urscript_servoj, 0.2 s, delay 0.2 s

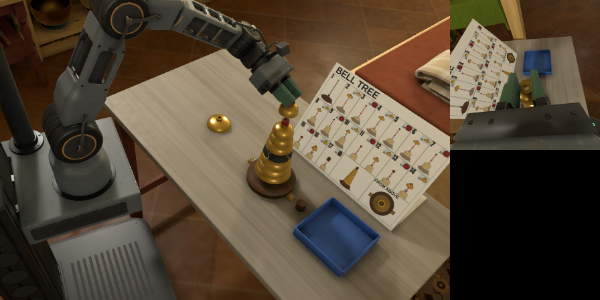R joints -6 21 103 -77 61 -65, 576 -108 1069, 39 -82 -43, -90 -43 0, 21. Torso joints 458. Base. Camera 54 -736 1734, 33 58 -74, 91 -41 8
servoj([-0.1026, 0.3578, 1.7900, -1.3478, 1.0616, -1.1303])
rq_move(198)
set_torso([0.458])
set_base([0.000, 0.000, 0.0000])

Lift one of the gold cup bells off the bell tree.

servoj([-0.1576, 0.3016, 1.7745, -1.2854, 1.1328, -1.1930])
rq_move(223)
set_base([0.000, 0.000, 0.0001])
